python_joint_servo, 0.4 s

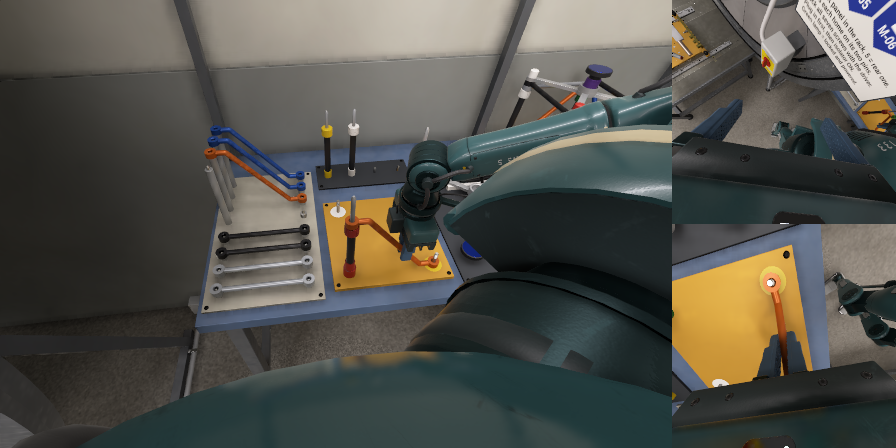R joints 70 95 -101 125 -108 63 159, 276 -406 61, 1 0 -100, -82 58 -1, 10. L joints 77 129 7 126 151 -110 41, 107 322 525, 54 -2 -84, 9 -99 8, 110. Torso joints 489. Base. Head -42 48. Camera 87 -52 559, 50 -45 -74, -67 -74 0
right.servo_j([1.220, 1.655, -1.766, 2.177, -1.880, 1.103, 2.779])
right.gripper.move(0.010)
left.servo_j([1.346, 2.246, 0.116, 2.201, 2.631, -1.921, 0.715])
left.gripper.move(0.110)
torso.move(0.489)
base.move(0.000, 0.000, 0.000)
head.move(-0.733, 0.838)

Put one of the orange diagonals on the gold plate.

right.servo_j([1.220, 1.655, -1.766, 2.179, -1.881, 1.103, 2.780])
right.gripper.move(0.036)
head.move(-0.730, 0.838)
